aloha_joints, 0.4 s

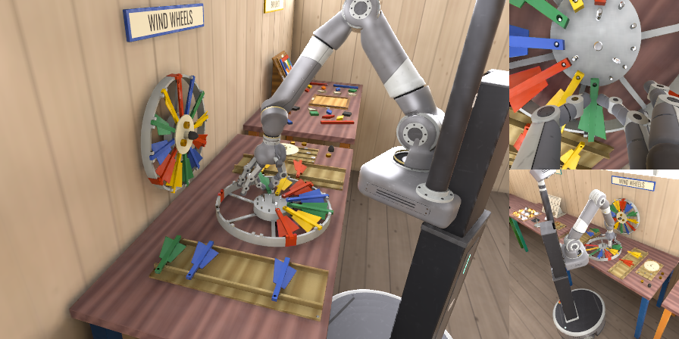R joints -4 33 27 121 -42 35 -12, 482 208 869, 6 0 -100, 52 85 3, 8, tips 0 -18 175, 30 95 176, 0 14 178, -30 95 177. Torso joints 770. Base. Camera -291 1059 1520, 63 -63 -46, -70 -71 2
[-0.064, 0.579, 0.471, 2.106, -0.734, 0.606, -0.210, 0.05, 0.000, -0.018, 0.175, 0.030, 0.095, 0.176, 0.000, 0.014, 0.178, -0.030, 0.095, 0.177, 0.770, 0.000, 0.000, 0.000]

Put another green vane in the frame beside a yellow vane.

[-0.080, 0.591, 0.455, 2.107, -0.747, 0.588, -0.189, 0.00, 0.000, -0.008, 0.171, 0.030, 0.094, 0.176, 0.000, -0.001, 0.171, -0.030, 0.096, 0.176, 0.770, 0.000, 0.000, 0.000]
